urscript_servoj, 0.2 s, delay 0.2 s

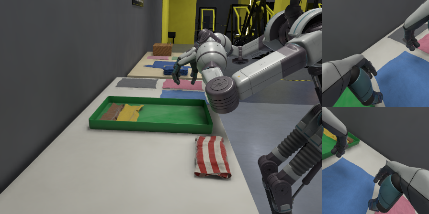R joints 57 62 -28 132 47 -85 48, 608 -286 122, 0 0 -100, 100 3 0, 58, tips 21 19 153, 30 97 155, 6 97 154. L joints 86 21 -66 122 32 -109 74, 610 -84 123, 0 0 -100, -100 4 0, 58, tips 22 -19 153, 30 -97 155, 6 -97 154. Torso joints 451. Base. Camera 639 1406 465, 7 -95 -32, -100 -8 2
servoj([0.9875, 1.0855, -0.4900, 2.3085, 0.8222, -1.4911, 0.8354]) # right
rq_move(131) # right
set_thumb([0.021, 0.019, 0.153]) # right
set_index([0.030, 0.097, 0.155]) # right
set_middle([0.006, 0.097, 0.154]) # right
servoj([1.4952, 0.3609, -1.1507, 2.1356, 0.5508, -1.8956, 1.2926]) # left
rq_move(131) # left
set_thumb([0.022, -0.019, 0.153]) # left
set_index([0.030, -0.097, 0.155]) # left
set_middle([0.006, -0.097, 0.154]) # left
set_torso([0.451])
set_base([0.000, 0.000, 0.0000])

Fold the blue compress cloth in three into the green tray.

servoj([0.9609, 1.0478, -0.5225, 2.2190, 0.7775, -1.4113, 0.7772]) # right
set_thumb([0.021, 0.018, 0.153]) # right
servoj([1.4624, 0.3652, -1.1841, 2.0662, 0.4988, -1.8195, 1.2915]) # left
